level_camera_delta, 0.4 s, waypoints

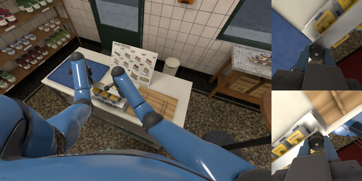R -97 697 422, 0 100 0, 61 0 -79, 36. L -350 697 541, 0 100 0, 17 0 -99, 36. Base. Camera 1744, 0 84 55, 100 0 0

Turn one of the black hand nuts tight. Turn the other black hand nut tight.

R501501501500599499489 L500501500500585501489 B500500500
